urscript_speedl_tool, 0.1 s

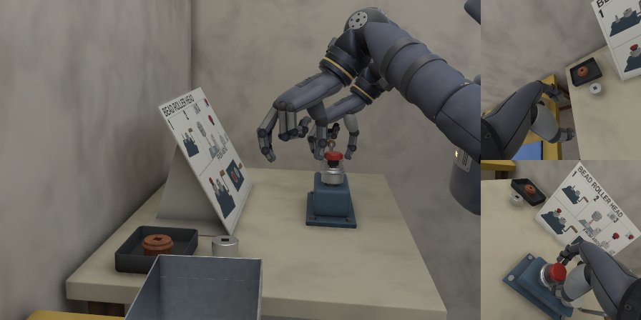R 217 267 1241, 0 100 1, -100 0 -1, 47, tips 15 16 124, 24 78 125, 7 78 126, -10 40 66, -21 39 60. L 93 193 903, 0 100 0, 99 0 12, 64, tips 15 -7 124, 23 -86 126, 6 -87 126, -10 -41 66, -21 -39 60. Camera 1215, 0 22 97, 100 -2 0

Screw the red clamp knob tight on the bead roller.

speedl(in_tool([0.000, 0.000, 0.000, -0.03, 0.02, -1.81]), a=5) # right
rq_move(129) # right
set_thumb([0.000, 0.000, 0.000]) # right
set_index([0.000, 0.000, 0.000]) # right
set_middle([0.000, 0.000, 0.000]) # right
set_ring([0.000, 0.000, 0.000]) # right
set_little([0.000, 0.000, 0.000]) # right
speedl(in_tool([0.000, 0.000, 0.000, 0.00, 0.00, 0.00]), a=5) # left
rq_move(85) # left
set_thumb([0.000, 0.000, 0.000]) # left
set_index([0.000, 0.000, 0.000]) # left
set_middle([0.000, 0.000, 0.000]) # left
set_ring([0.000, 0.000, 0.000]) # left
set_little([0.000, 0.000, 0.000]) # left
